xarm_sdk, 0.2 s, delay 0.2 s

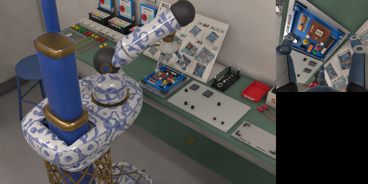R 458 13 72, 0 0 -100, 100 1 0, 142, tips 0 -82 146, 70 41 147, -71 41 147. Base. Camera -719 -900 1061, 57 54 -61, 68 -73 -2
arm.set_servo_cartesian([458.3, 13.1, 72.1, 179.9, 0.2, 90.5])
arm.set_gripper_position(850)
arm.move_thumb(0.0, -82.3, 146.3)
arm.move_index(70.3, 40.5, 146.7)
arm.move_middle(-70.7, 40.8, 146.6)
base.move(0.0, 0.0, 0.0)

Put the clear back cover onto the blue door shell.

arm.set_servo_cartesian([458.3, 13.1, 72.0, 179.9, 0.2, 90.5])
arm.move_thumb(0.0, -81.6, 146.2)
arm.move_index(70.6, 40.8, 146.5)
arm.move_middle(-70.8, 40.9, 146.4)
base.move(4.0, 34.9, 2.6)
